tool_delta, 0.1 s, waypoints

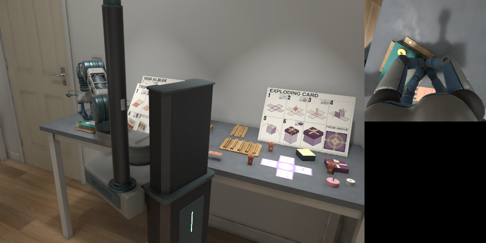R -545 506 1466, 0 100 0, 57 0 82, 11, tips 0 -15 157, 15 0 157, 0 15 157, -15 0 157. Base. Camera 557, 1 33 94, 100 -3 0

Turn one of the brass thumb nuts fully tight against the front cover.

R501500500500500521489t500512494i484500492m500484491r517500491 B501500500
